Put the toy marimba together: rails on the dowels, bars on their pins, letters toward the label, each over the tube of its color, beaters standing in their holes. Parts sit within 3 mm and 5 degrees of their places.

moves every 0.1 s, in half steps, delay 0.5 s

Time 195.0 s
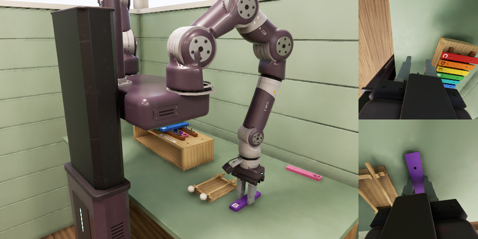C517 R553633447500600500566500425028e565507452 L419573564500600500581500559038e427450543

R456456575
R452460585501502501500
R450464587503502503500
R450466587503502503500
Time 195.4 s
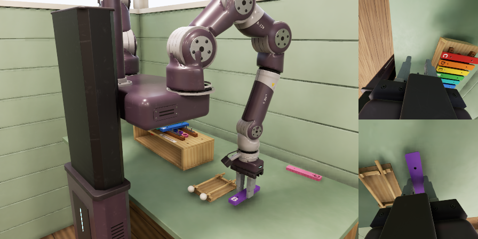C517 R551625451500600500566500425028e562499458 L419573563500600500581500559038e427450543

R452466585503502503500
R452464588503502503500
R450464587503502503500
R450464587
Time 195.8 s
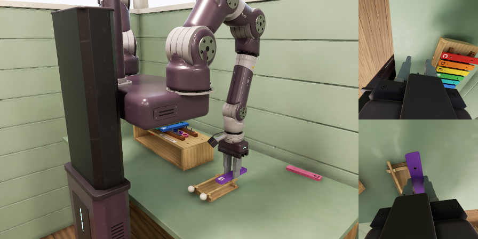C517 R541617468501600499565499424028e546490476 L419573564500600500581500559038e427450543

R453466587501502501500
R453466587501504501500
R452464585
R450464587
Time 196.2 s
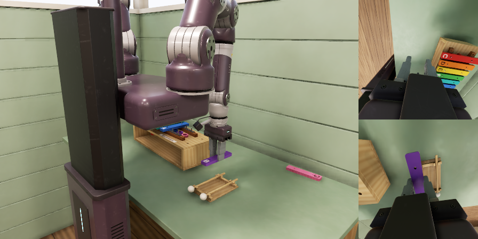C517 R529608489500600500563499423028e529482486 L419573564500600500581500559038e427450543

R449464588501502501500
R450464587
R451464588500502503500
R451466588500502503500
